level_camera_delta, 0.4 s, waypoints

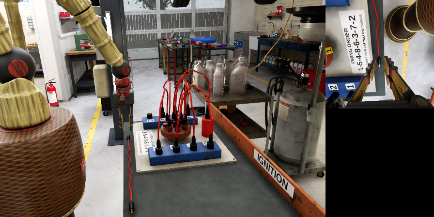R -190 475 1075, -1 100 5, -99 0 -14, 26. Base. Camera 548, -1 34 94, 100 4 0

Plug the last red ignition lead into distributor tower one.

R500552503500499500500 B500500500
